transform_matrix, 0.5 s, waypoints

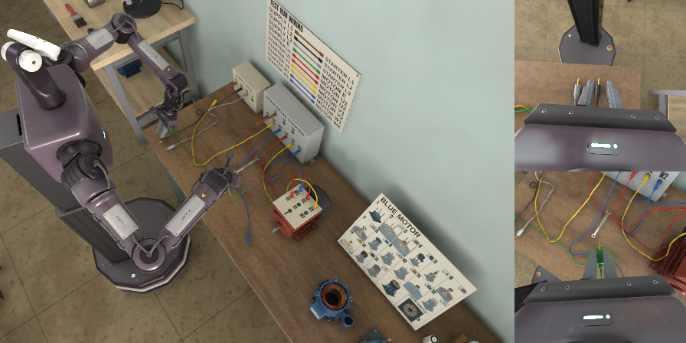R 511 -215 205, 35 44 -83, 78 -62 0, 11. L 311 186 67, -51 -11 -86, -21 98 0, 23. Base. Camera 332 -917 1520, 18 45 -87, 92 -38 0
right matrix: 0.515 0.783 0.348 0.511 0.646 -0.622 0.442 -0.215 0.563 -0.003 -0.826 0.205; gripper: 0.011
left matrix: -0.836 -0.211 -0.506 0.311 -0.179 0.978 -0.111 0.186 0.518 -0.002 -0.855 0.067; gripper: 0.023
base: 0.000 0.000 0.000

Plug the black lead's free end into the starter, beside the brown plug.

right matrix: 0.515 0.783 0.348 0.511 0.646 -0.622 0.442 -0.215 0.563 -0.003 -0.827 0.205; gripper: 0.000
left matrix: -0.843 -0.209 -0.496 0.321 -0.178 0.978 -0.109 0.186 0.508 -0.003 -0.861 0.016
